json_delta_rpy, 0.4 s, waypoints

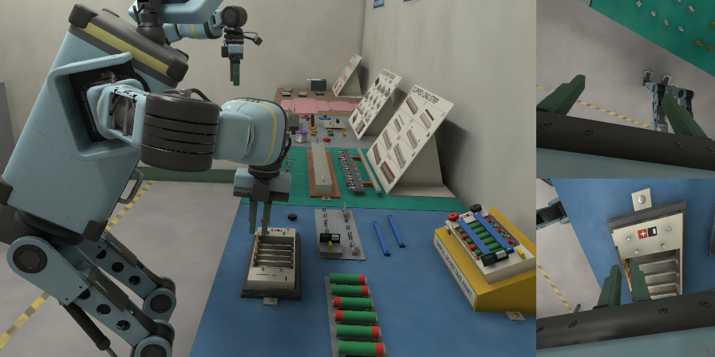R 345 -300 853, -7 1 -100, 97 -23 -8, 14. L 365 446 1071, 0 0 -100, 0 -100 0, 110. Base. Camera 220 -1155 1257, 16 93 -32, 99 -16 2

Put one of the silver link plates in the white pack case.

{"right": {"position": {"x": 147.1, "y": -27.0, "z": 7.0}, "rotation": {"roll": -0.9, "pitch": -3.2, "yaw": 0.4}}, "left": {"position": {"x": -0.1, "y": 0.1, "z": 0.0}}, "base": {"forward": 0.0, "left": -0.1, "turn_left": 0.0}}
